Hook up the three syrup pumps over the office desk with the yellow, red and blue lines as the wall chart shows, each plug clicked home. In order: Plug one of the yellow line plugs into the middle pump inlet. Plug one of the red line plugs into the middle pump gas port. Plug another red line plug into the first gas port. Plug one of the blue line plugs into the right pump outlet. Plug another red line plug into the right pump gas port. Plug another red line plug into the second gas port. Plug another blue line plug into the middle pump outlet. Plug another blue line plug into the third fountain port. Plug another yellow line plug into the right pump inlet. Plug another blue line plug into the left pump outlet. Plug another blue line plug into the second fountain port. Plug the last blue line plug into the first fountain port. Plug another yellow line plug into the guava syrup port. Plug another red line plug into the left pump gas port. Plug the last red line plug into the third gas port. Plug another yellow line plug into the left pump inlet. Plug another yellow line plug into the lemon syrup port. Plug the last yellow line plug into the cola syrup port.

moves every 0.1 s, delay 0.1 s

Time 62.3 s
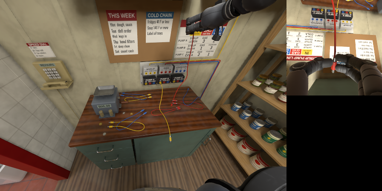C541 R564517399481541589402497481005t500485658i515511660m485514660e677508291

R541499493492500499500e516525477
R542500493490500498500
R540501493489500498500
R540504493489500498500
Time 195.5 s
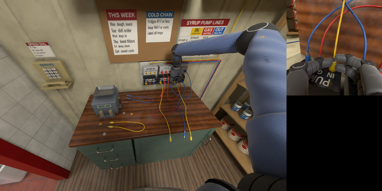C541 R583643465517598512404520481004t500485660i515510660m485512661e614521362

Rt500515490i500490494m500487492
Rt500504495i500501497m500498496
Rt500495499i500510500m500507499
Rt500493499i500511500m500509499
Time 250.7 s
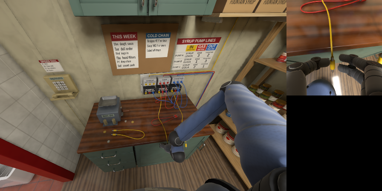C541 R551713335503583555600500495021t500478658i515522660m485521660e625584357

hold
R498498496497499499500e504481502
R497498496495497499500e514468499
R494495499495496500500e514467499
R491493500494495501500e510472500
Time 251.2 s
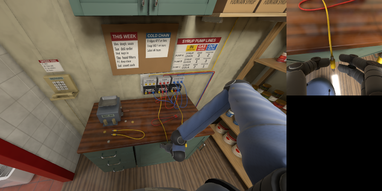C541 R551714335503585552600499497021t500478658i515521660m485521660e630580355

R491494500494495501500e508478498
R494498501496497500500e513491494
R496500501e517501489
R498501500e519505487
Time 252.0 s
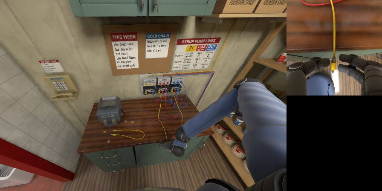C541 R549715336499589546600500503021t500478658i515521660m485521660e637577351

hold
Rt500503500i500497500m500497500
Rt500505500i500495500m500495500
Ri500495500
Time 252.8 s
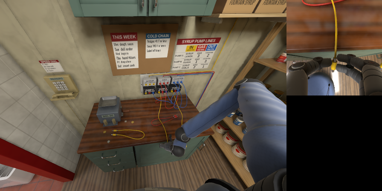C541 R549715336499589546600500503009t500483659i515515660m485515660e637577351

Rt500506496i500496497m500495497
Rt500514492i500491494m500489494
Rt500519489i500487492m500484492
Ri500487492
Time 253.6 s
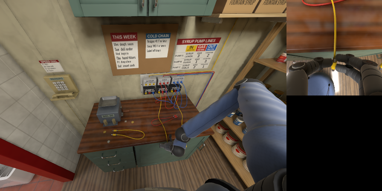C541 R549715336499589546600500503006t500485658i515512659m485514660e637577351

R498486499e515500490
R498475498500500500500e519501486
R498474497499502500500e499497502
R497479499499505500500
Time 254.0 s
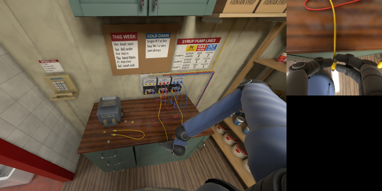C541 R549709335498589545600500503005t500485658i515512660m485514660e641577348

R497482501499507499500
R498483500499508499500t500518488i500485491
R499482500499509499500
R499478501498512499500
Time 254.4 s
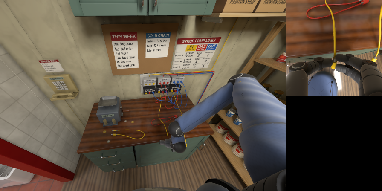C541 R549700335501590543600502493005t500485658i515512660m485514660e624570361

R499476502497514499500
R498475503497515498500
R498474502497515498500e466465517
R496476502498514499500e461448516
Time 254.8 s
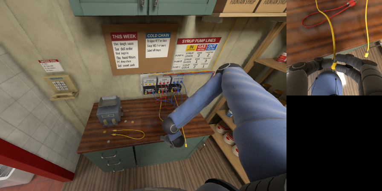C541 R549690336509592538597501474005t500485658i515512660m485513660e607557370

R496482503498511500500e451433515
R497485504498508499500e449430510
R498487504498508499500e475451501
R498484505498508500500e505470494
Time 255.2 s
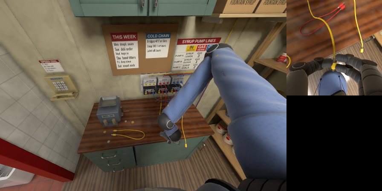C541 R549684338514593535592501461005t500485658i515512660m485514660e589537375

R500487503498508501500e520486492
R500487504498507501500e524491491
R498487504498507500500e523494492
R496487504498507500500e522495492
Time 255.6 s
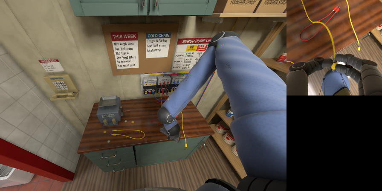C541 R549678340517594530586500450005t500485658i515512660m485514660e593527372

R496487504499507500500e521495493
R497487505499508501500e522496491
R495477517498517502500e531481485
R493463534496529504500e537464476
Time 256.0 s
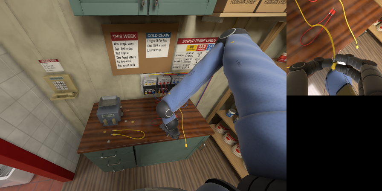C541 R548673342519594527581500441005t500485658i515512660m485514661e598525370

R490458549495536506500e537463473
R488463556496538507500e533474477
R487470559497538507500e524487484
R487473560498538508500e519495488
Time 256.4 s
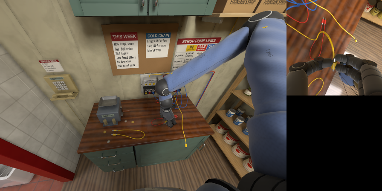C541 R544659361521597510543500410005t500485658i515512660m485514661e611511361

R487474561499538508500e517498491
R488474560500538508500e512503495
R488474559502538508500e509505497
R488474559503538508500e505506499
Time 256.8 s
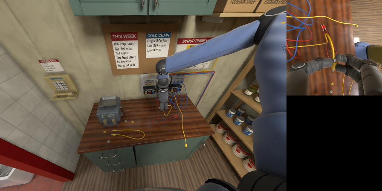C541 R539648387512599497487499401005t500485658i515512660m485514661e617509357

R488474558504537507500e501507502
R487475559505537506500e496507505
R487479560507538506500e493508507
R487483560508538505500e490511509
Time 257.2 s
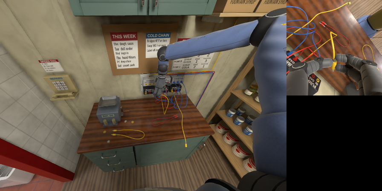C541 R533637414500600498435499424005t500485658i515512660m485514661e616511358

R488496555508536504500e485517513
R489512547507533502500e482521515
R492522535507526501500
R494523522506518501500
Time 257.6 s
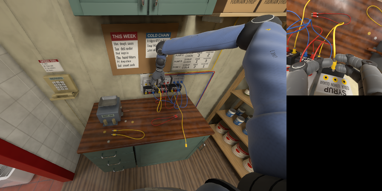C541 R528637441497600509403499474005t500485658i515512660m485514661e608518364

R497519514504510500500
R497513514
R496506510
hold
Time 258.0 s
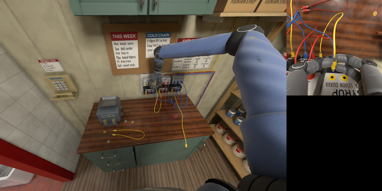C541 R527644448498599513401500487005t500485658i515512660m485514661e605523366

R499499499
R500499498
hold
hold
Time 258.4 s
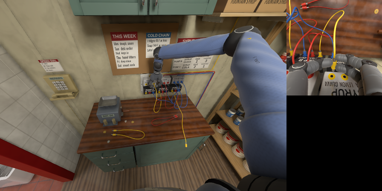C541 R527645449498599514401500486005t500485658i515512660m485514661e605524367

hold
R498499498
hold
hold
hold
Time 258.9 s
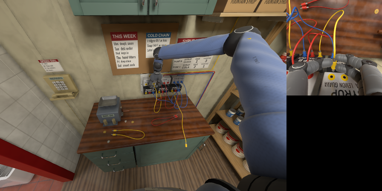C541 R527645449498599514401500486005t500485658i515511660m485514661e605524367

R499498500501500500500
R499499502502499501500
R500499503502499501500
R500499503502500500500
R499498503503500500500
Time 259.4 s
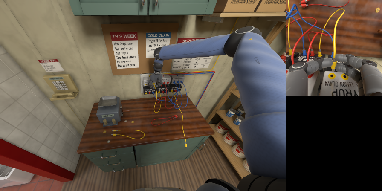C541 R527646450497599516401499485005t500485658i515511660m485514661e606524367

R498498503503499500500
R499498503503499500500
R500499503
R500499503502500500500
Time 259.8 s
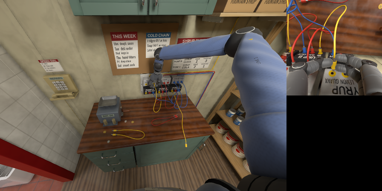C541 R527645452497598520401500485005t500485658i515511660m485514661e606525366

R498499504
R498498504
R498498504e494502503
R498498504e494502503
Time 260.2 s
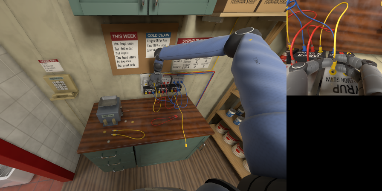C541 R527646455497598521401500485005t500485658i515512660m485514660e605525367

R498498505e494502503
R498499505
R498498505
R498499504
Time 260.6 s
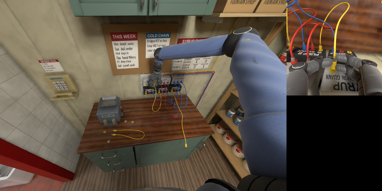C541 R527646457497598521401500485005t500485658i515511660m485513660e604525368

R498498505
R498498507
R498498508
hold
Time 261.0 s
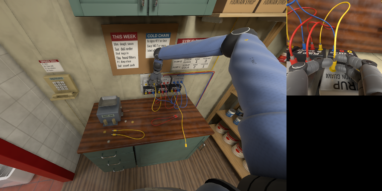C541 R526646459497598521401500485005t500485658i515511660m485513660e602525369

R498498502
hold
hold
R499498499
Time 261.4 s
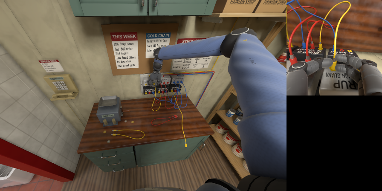C541 R526646459497598521401500484005t500485658i515511659m485513660e603525369

hold
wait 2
R499498498
hold
hold
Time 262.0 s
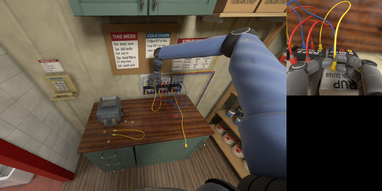C541 R527646458497598521401500484005t500485658i515511659m485513660e603525368

hold
Ri500485492m500483491
Rt500515491i500489494m500487493
Rt500504497i500499498m500497497
Rt500495499i500508500m500506499
Rt500493500i500509500m500508500
Rt500492501i500509500m500508500
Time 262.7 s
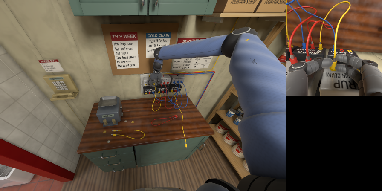C541 R527646458497598521401500485010t500482658i515515659m485516659e604525368

Rt500496501i500505501m500504501
Ri500501500
hold
R499490495t500501500
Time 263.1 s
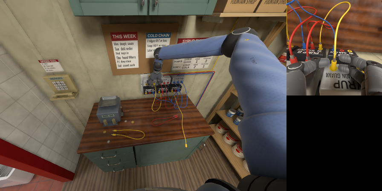C541 R527646458497598521401500485022t500477659i515521660m485521660e604525368

R500479491
R501471484499502500500
R502468476498505500500
R506471468497512500500e512486491
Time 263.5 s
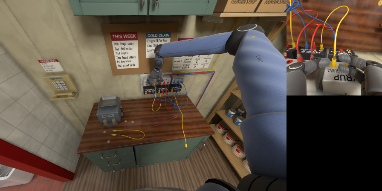C541 R527637453497598521401500487021t500478659i515521660m485521660e608519364

R512481460496521500500e514490491
R519501456494527500500e517504493
R526522456493530501500e522518494
R529536458493531501500e525526494
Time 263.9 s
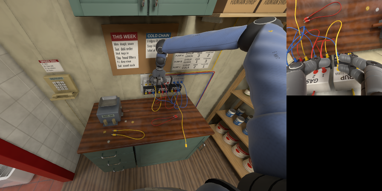C541 R534633437502599515402499519021t500478659i515521660m485521660e617519360

R529542460493531502500e526529493
R528543462494531503500e528531491
R528542462494531503500e531533488
R528542462495530504500e534535484
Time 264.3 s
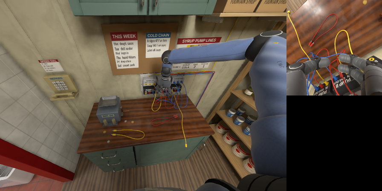C541 R545649422504600506418499557021t500478659i515521660m485521660e626528357

R529544462496530504500e536534480
R529543464496530505500e537532476
R528543464497530505500e539533472
R527544466498530505500e538533470
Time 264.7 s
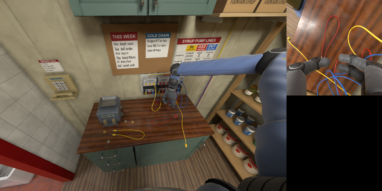C541 R560670404498600499457500590021t500478659i515521660m485521660e645545346

R526544470498528506500e535531469
R521539478499521505500
R515532485500514503500
R509525492500508501500
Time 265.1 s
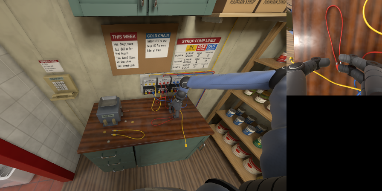C541 R569689393491600499492501600021t500478659i515521660m485521660e656557336

R506521496
R503513499
R501504499
hold
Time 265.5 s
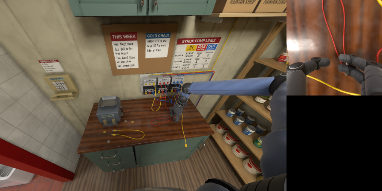C541 R572697392490599499497501600021t500478659i515521660m485521660e657560335

R499498498
hold
hold
hold
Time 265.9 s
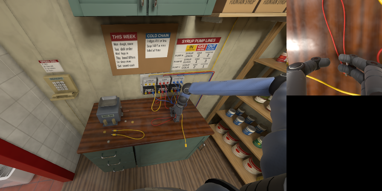C541 R572697392490599499497501600021t500478659i515521660m485521660e657560335

R499498500
hold
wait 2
Rm500493503
Rm500501505
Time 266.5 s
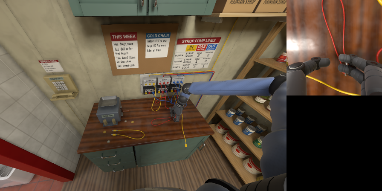C541 R572697392490599499497501600020t500478659i515521660m485520661e656560335

Rm500503505
Rm500508505
Rm500507505
Rm500506505
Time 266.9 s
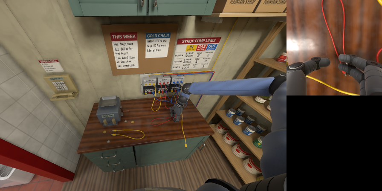C541 R572697392490599499497501600023t500478659i515521660m485526668e657560335

Rm500506504
Rm500506504
Rm500506504
Rm500506504
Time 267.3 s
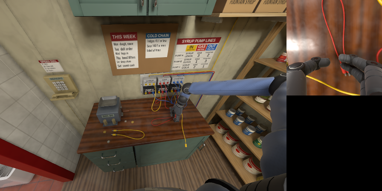C541 R572697392490599499497501600026t500478659i515521660m485532673e657560335

Rm500506504
Rm500506503
hold
R499500497
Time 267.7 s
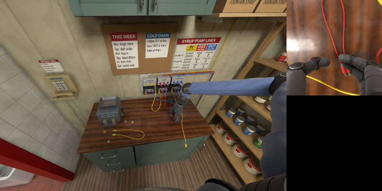C541 R572697392490599499497501600030t500478659i515521660m485539677e657560335

R499502496501500500500
R499503496
R499503496
R498503496e500501500
